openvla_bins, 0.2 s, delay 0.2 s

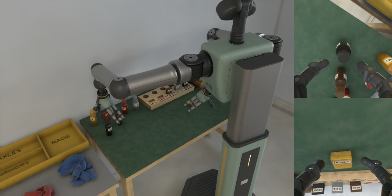R 332 33 1763, -32 45 83, -77 39 -51, 65, tips 0 -43 145, 23 102 129, 0 40 147, -23 100 131. L -238 111 1533, 5 82 56, -87 -24 43, 51, tips 0 35 145, 23 -101 131, 0 -33 147, -23 -103 129. Base. Camera 1083, -6 -82 -57

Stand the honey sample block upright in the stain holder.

127 130 131 129 127 129 133 128 128 128 128 128 128 128 128 128 128 128 128 128 128 128 128 128 128 103 128 128 128 128 128 128 128 128 128 128 128 128 128 128 128
